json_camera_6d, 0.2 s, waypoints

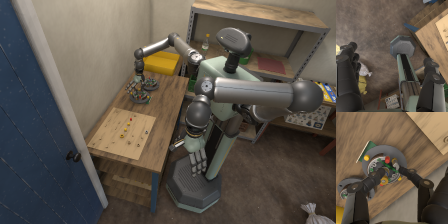R -240 -188 1562, -11 72 69, -87 26 -42, 26, tips 0 -23 145, 23 102 129, 0 21 147, -23 102 129. L 75 171 732, -8 71 70, -52 -63 58, 126, tips 0 76 145, 23 -74 147, 0 -74 147, -23 -74 147. Base. Camera 1135, 8 -71 -70
{"right": {"position": [-0.240, -0.188, 1.562], "rotation": [0.479, 0.646, -0.594, -0.871, 0.261, -0.417], "gripper": 0.026, "thumb": [0.000, -0.023, 0.145], "index": [0.023, 0.102, 0.129], "middle": [0.000, 0.021, 0.147], "ring": [-0.023, 0.102, 0.129]}, "left": {"position": [0.075, 0.171, 0.732], "rotation": [-0.853, 0.315, -0.415, -0.516, -0.627, 0.584], "gripper": 0.126, "thumb": [0.000, 0.076, 0.145], "index": [0.023, -0.074, 0.147], "middle": [0.000, -0.074, 0.147], "ring": [-0.023, -0.074, 0.147]}, "base": [0.000, 0.000, 0.000]}

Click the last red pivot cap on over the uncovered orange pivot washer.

{"right": {"position": [-0.254, -0.139, 1.525], "rotation": [0.479, 0.639, -0.602, -0.870, 0.256, -0.421], "gripper": 0.026, "thumb": [0.000, -0.022, 0.145], "index": [0.023, 0.103, 0.129], "middle": [0.000, 0.020, 0.147], "ring": [-0.023, 0.102, 0.130]}, "left": {"position": [0.075, 0.171, 0.732], "rotation": [-0.853, 0.315, -0.415, -0.516, -0.626, 0.585], "gripper": 0.126, "thumb": [0.000, 0.076, 0.145], "index": [0.023, -0.074, 0.147], "middle": [0.000, -0.074, 0.147], "ring": [-0.023, -0.074, 0.147]}, "base": [0.000, 0.000, 0.000]}
